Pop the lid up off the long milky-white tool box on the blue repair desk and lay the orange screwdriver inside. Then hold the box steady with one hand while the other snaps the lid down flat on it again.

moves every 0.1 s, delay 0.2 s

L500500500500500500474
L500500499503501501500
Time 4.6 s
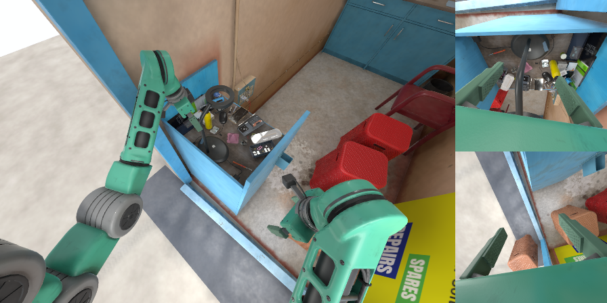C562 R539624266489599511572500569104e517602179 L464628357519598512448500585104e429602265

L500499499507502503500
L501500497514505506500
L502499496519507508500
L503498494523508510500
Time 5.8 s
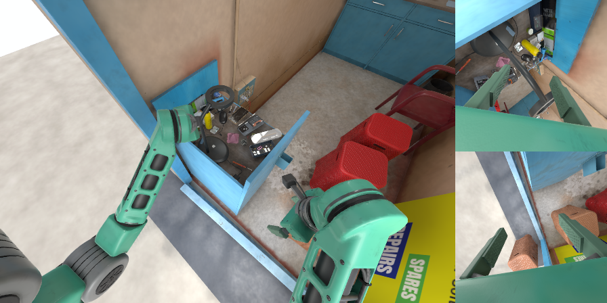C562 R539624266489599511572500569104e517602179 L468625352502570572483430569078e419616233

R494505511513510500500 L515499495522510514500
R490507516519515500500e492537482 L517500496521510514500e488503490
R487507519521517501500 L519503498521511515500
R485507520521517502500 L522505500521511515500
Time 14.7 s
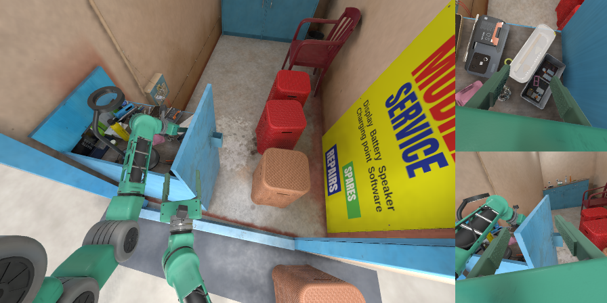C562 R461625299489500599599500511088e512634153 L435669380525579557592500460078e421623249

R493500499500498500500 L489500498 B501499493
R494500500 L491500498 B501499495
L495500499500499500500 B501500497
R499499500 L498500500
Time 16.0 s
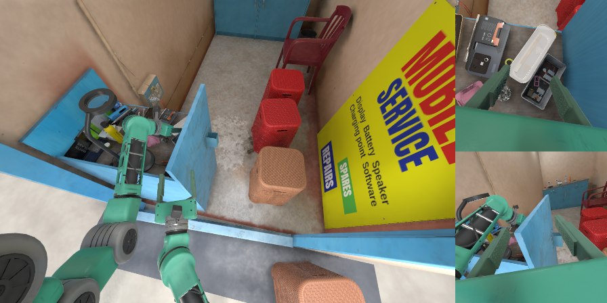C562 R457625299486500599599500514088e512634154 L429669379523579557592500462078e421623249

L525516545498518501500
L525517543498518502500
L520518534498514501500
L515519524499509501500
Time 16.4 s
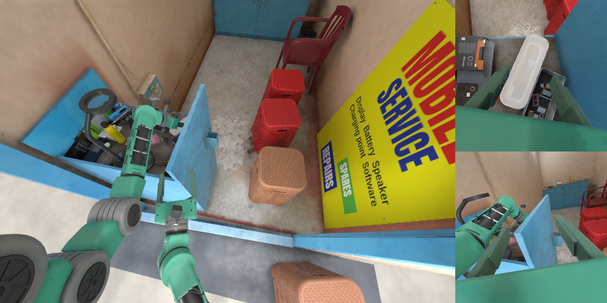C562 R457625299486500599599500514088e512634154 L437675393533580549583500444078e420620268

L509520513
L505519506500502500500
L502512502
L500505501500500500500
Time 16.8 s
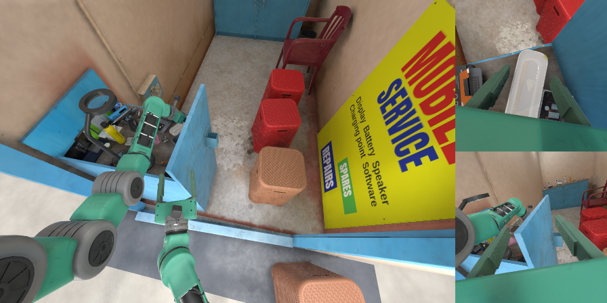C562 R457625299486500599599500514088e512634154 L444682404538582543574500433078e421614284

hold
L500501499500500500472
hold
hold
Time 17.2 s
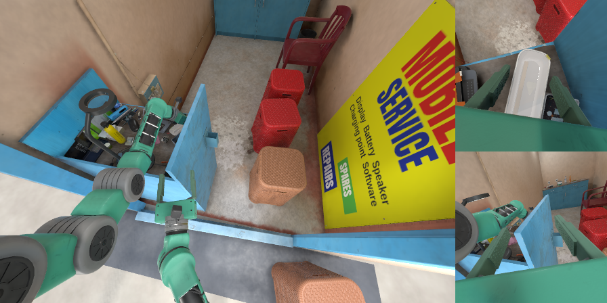C562 R457625299486500599599500514088e512634154 L444685405539582542574500433078e421614285

hold
hold
hold
hold
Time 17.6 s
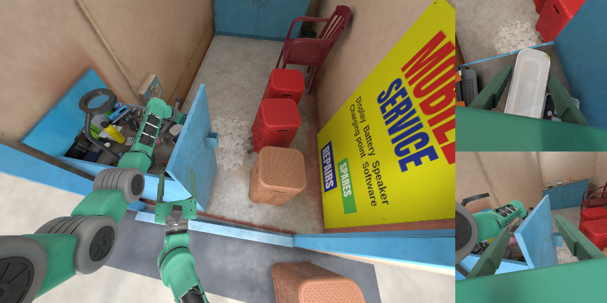C562 R457625299486500599599500514088e512634154 L444685405539582542574500433068e421614285

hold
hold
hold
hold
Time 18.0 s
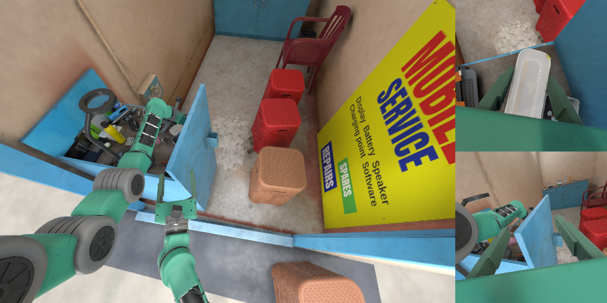C562 R457625299486500599599500514088e512634154 L444685405539582542574500433062e421614285

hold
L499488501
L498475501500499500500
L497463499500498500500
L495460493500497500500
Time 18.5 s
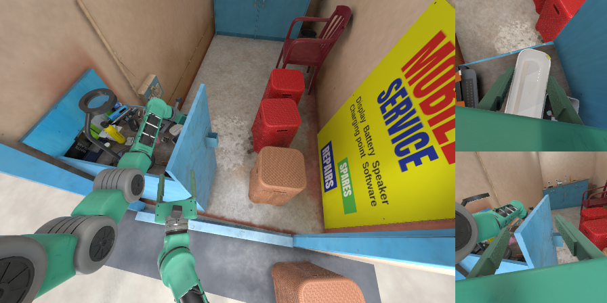C562 R457625299486500599599500514088e512634154 L444684404539582542574500433061e421614285

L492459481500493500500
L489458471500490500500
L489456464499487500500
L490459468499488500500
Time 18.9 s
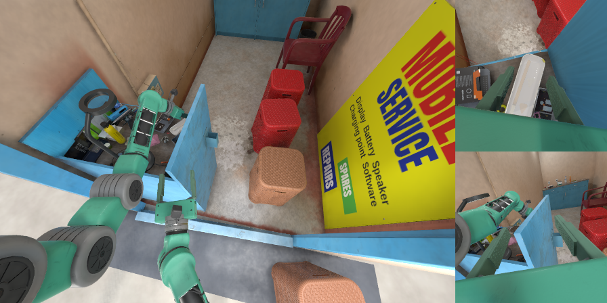C562 R457625299486500599599500514088e511634154 L442667400536582546578500438056e421616275

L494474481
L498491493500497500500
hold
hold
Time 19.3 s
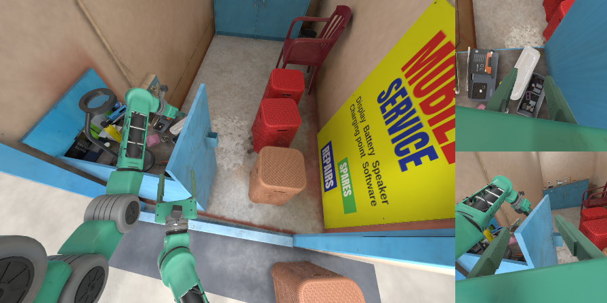C562 R457625299486500599599500514088e512634154 L438654390530582549586500448050e421617266

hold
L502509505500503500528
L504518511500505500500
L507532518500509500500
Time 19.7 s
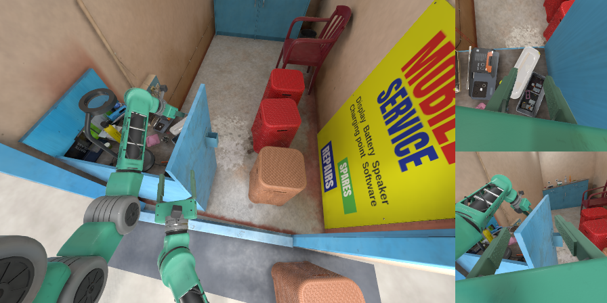C562 R457625299486500599599500514088e512634154 L438654390529582550586500449050e421617265

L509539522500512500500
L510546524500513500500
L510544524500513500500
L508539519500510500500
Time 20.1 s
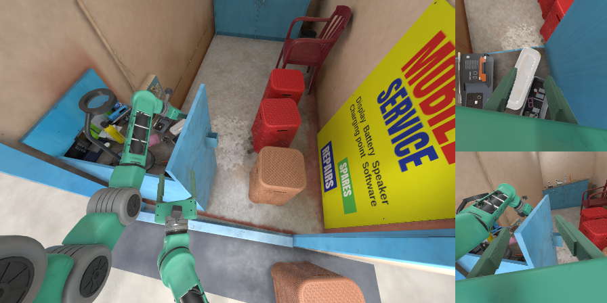C562 R457625299486500599599500514088e512634154 L441665396535582546580500440055e421616272

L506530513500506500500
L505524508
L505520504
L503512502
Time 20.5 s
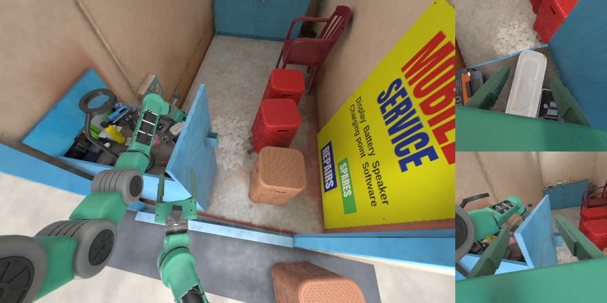C562 R457625299486500599599500514088e512634154 L444681404541582540571499429078e421613286

hold
hold
L500499501501500500472
hold
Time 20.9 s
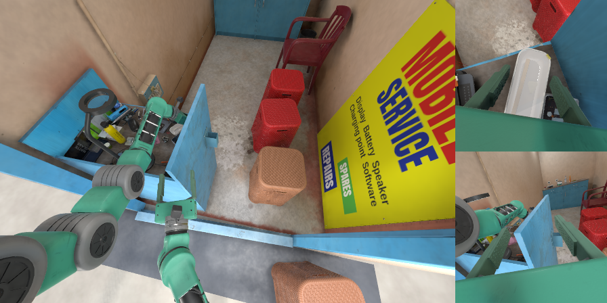C562 R457625299486500599599500514088e512634154 L445685405541582540571500429078e421613287

L500500500500500500500
hold
hold
hold
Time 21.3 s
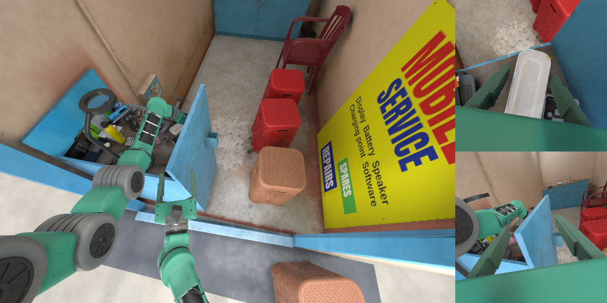C562 R457625299486500599599500514088e512634154 L445685405541582541571500429078e421613287

hold
hold
hold
hold
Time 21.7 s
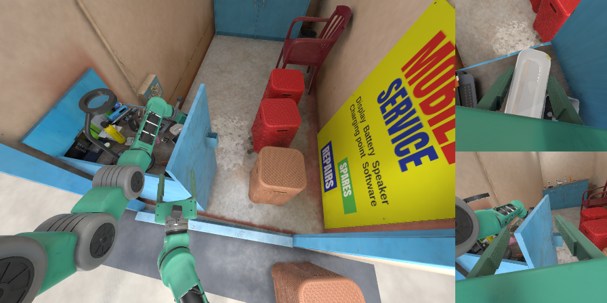C562 R457625299486500599599500514088e512634154 L445685405541582541571500429062e421613287

hold
hold
L499488501
L498477501
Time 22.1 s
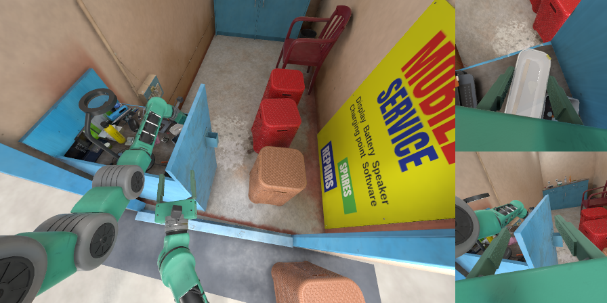C562 R457625299486500599599500514088e512634154 L445685405541582541571500429061e421613287

L497467500500499500500
L496466495500498500500
L494463484500494500500
L491461473500491500500
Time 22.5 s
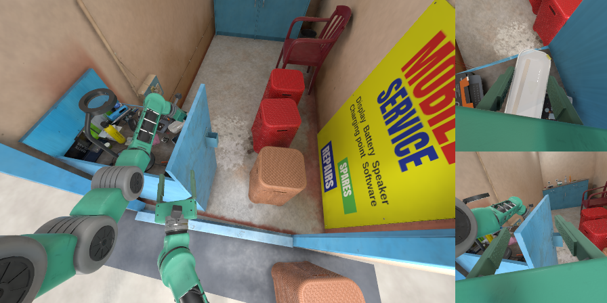C562 R457625299486500599599500514088e512634154 L445676405540582541571500430061e421612284

L489461465499488500500
L489460464499487500500
L489457466499486500500
L490455467500486500500
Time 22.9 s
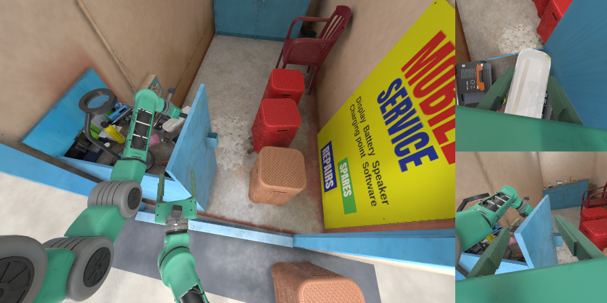C562 R457625299486500599599500514088e512634154 L442663396536582545578500438061e421615273

L490453468500486500500
L491452469499486500500
L491450470499485500500
L492451470499485500500
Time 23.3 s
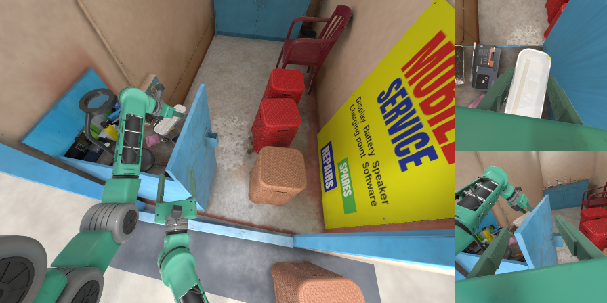C562 R457625299486500599599500514088e512634154 L437646383526582551589501454061e421616259

L496454466500485500500
L501460462500484500500
L509471458499483500500
L517481456499483500500
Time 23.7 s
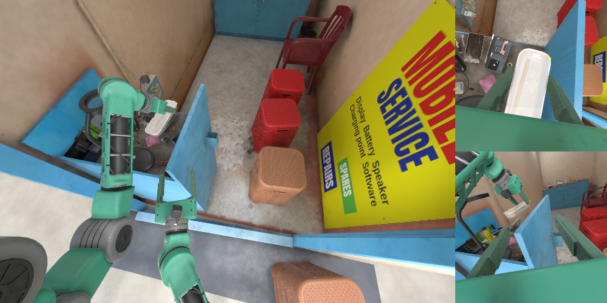C562 R457625299486500599599500514088e512634154 L434625369514582556597500475061e422613247

L523491455499483500500
L527497456500484500500
Re500499500 L528502457499485500500e491505476
L527504459499486500500e490507484
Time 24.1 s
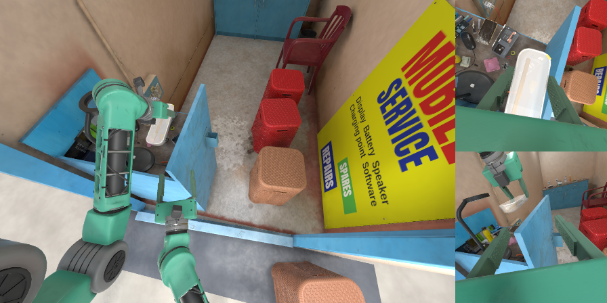C562 R457625299486500599599500514088e511634154 L439618355503582558600500494061e421612237

Re500500500 L521509470499489500500e492510491
Re500499500 L513515481499493500500e494511494
L506517492
L502515497
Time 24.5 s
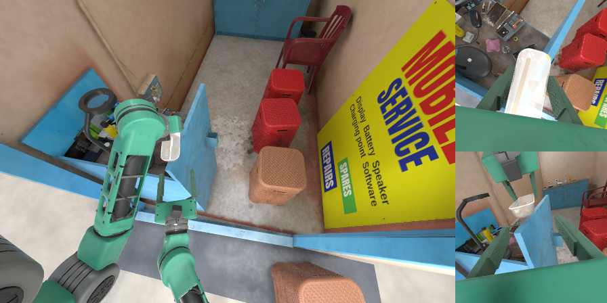C562 R457625299486500599599500514088e511633154 L449619340492582557599500513061e418614230

L501509500
hold
L501501500
hold
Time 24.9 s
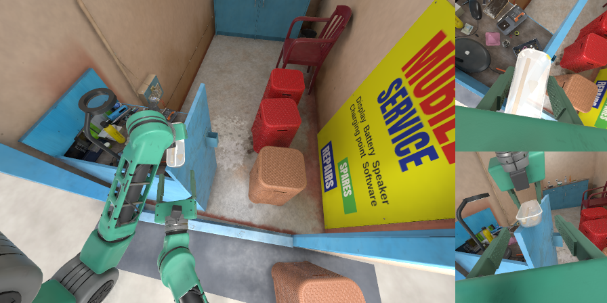C562 R457625299486500599599500514088e512633154 L450624338491582556599500515061e417616228

hold
R499500508500500500490
R497501517
R495501530500499500500
R493502537
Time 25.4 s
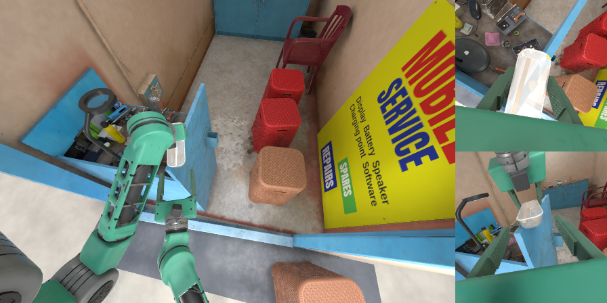C562 R457625301486500599599500514088e511633155 L451624338491582557599500515061e416616228

R493501539
R494502537500499500500
R495502531
R496503524
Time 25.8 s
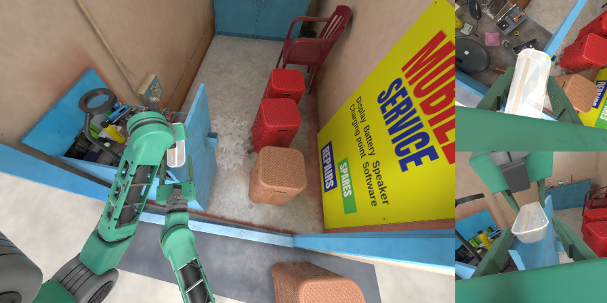C562 R454625315486500599599500514078e506633166 L451624338491582557599500515061e416616228

R497502514
R499502506
hold
R500500499499500500468
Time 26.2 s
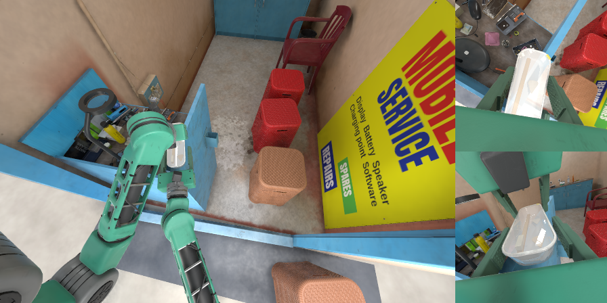C562 R453626323485499599599500515078e502631174 L451625338491582557599500515061e416616228

hold
hold
R500501500
hold
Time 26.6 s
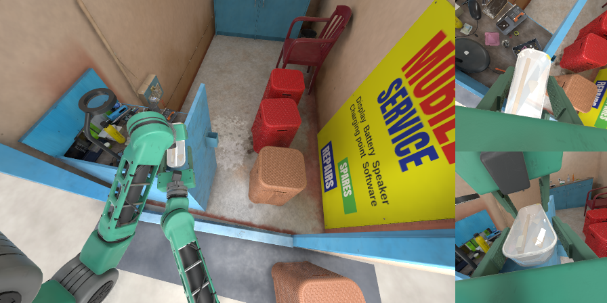C562 R453626323485500599599500515076e502631175 L451625338491582557599500515061e416616228

hold
hold
hold
hold
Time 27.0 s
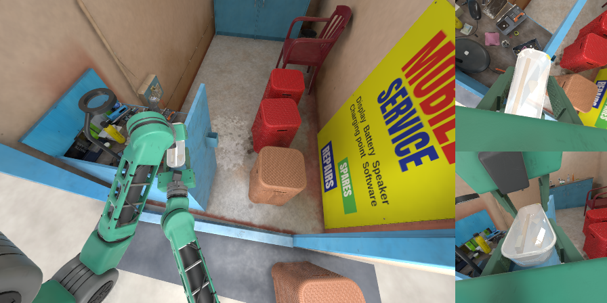C562 R453626323485500599599500515058e502631175 L451625338491582557599500515061e416616228

hold
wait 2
L500497500
L500492500
L500488500
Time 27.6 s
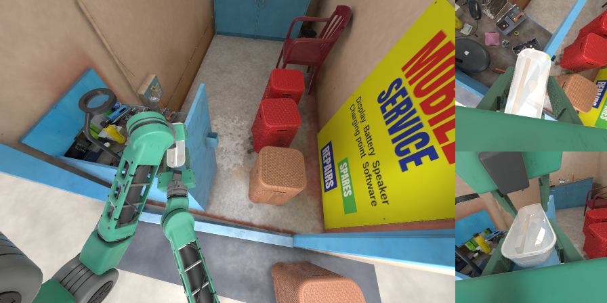C562 R453626323485500599599500515057e502631175 L451625338491582557599500515061e416616228

L500485500
L500487500
L500489500
L500493500
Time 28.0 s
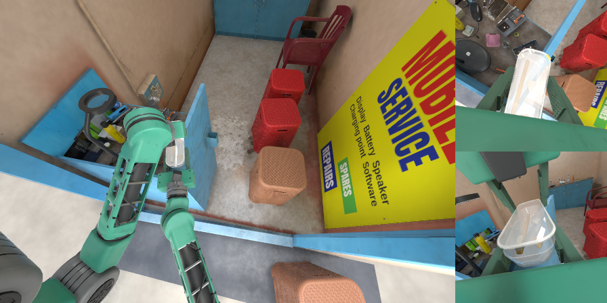C562 R453626323485500599599500515057e502631175 L451621338491582557599500515061e417616229

hold
hold
hold
L503500511501502500500
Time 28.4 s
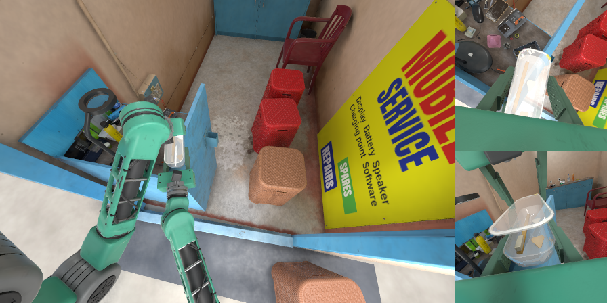C562 R453626323485500599599500515057e502631175 L451618338491582556599500515061e418615231

L506500524500505500500
L511501541500508500500
L514500551500510499500
L516501557501512499500
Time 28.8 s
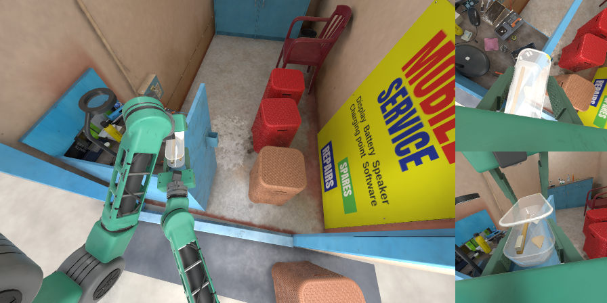C562 R453626323485500599599500515057e502631175 L452618343493582556599501511061e420615234

L516500559501512500500
L516501558501512500500
L516501558501512500500
L514505555501512500500
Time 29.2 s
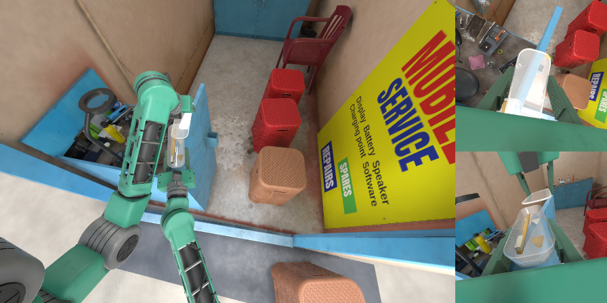C562 R453626323485500599599500515057e502631175 L458619365502582557600500497061e426614250

L513511551501510500500
L509522537501507499500
L506531521
L502531508
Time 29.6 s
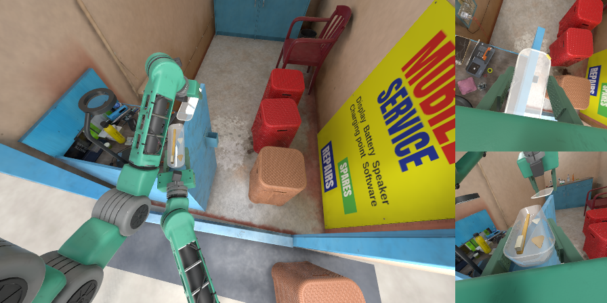C562 R453626323485500599599500515057e502631174 L463621385510582556598500483061e431610267

L501523502500500500514
L501511500
hold
hold
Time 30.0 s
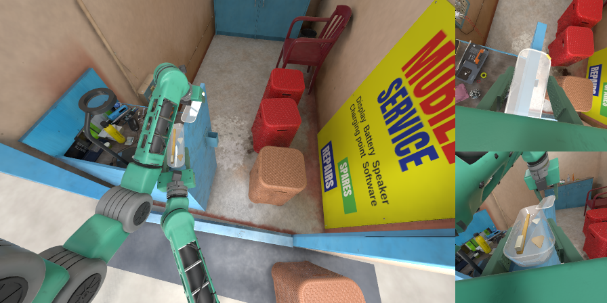C562 R453626323485500599599500515057e502631175 L464631389511582556598500481061e431611269

hold
hold
hold
hold
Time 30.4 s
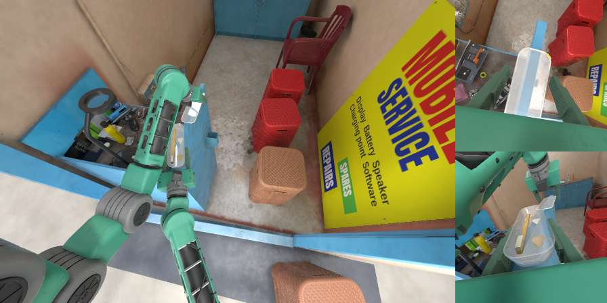C562 R453626323485500599599500515057e502631175 L464632389511582556598500481076e431612268

L500493501
L497486501
L485480504
L469481506499500501500
L453487509498500501500
L444495509497501501460
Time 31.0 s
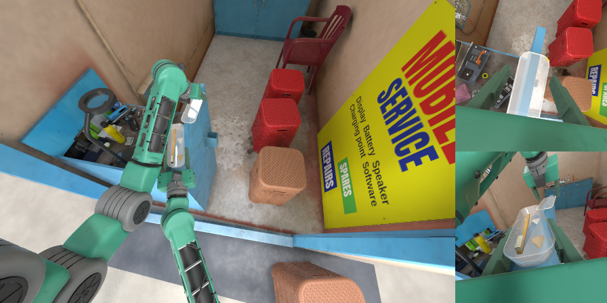C562 R453626323485500599599500515057e502631175 L462627389511582556598500481076e431610269

L444511505496502501460
L451523498497504500460
L467540488497507500500
L483551480498509501500
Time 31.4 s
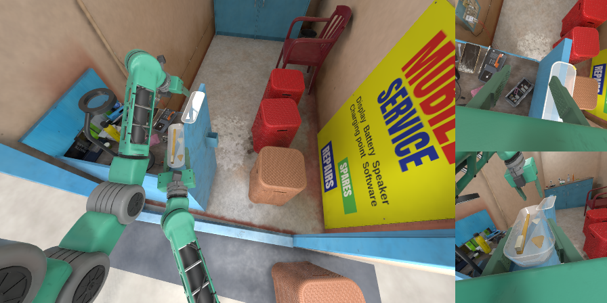C562 R453626323485500599599500515057e502631175 L443625393511584553598500480076e426609272

L494557475499509501460
L498559474499509501460
L498558474499510500460
L497557474499511500466
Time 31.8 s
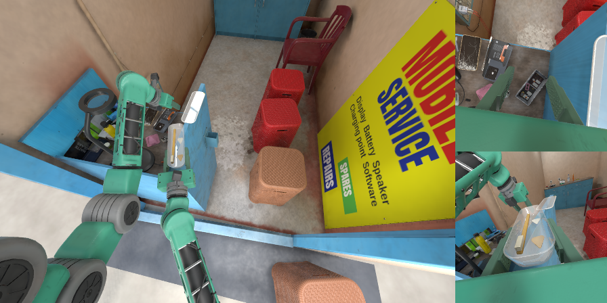C562 R453626323485500599599500515057e502631175 L434642386516586549595500469058e422615264

L497552472499514500500
L497547469499518501500
L497537469499520501500
L497529471499521501500
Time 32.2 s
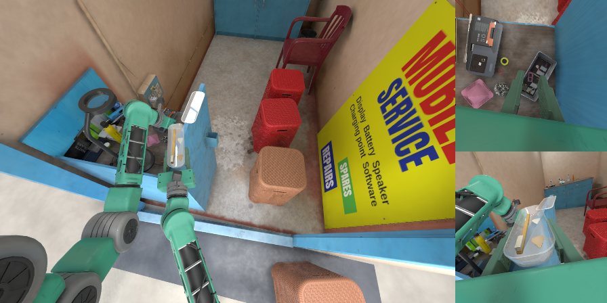C562 R453626323485500599599500515057e502631175 L433664376523586545590500455022e421621254

L496521473499521501500
L496517473499522501500
L496513474499522501500
L496511474499522501500
